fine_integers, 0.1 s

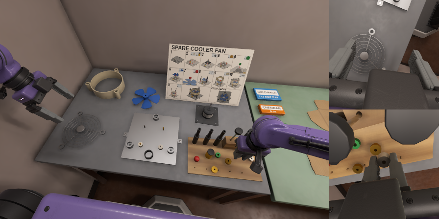R 361 -263 92, 1 1 -100, -4 -100 -1, 21. L 380 395 274, 6 -37 -93, -99 -17 0, 94. Base. Head 8 54. Camera 121 9 682, 58 8 -81, 13 -99 0
36122,-26267,9204,-31336,625,-92,2088,38041,39500,27394,21866,-18445,4205,9400,0,0,0,1343,9417

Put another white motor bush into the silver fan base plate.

36051,-19995,9526,-31345,1312,39,1288,38151,39575,27301,21859,-18431,4202,9400,-1,1,1,1340,9418
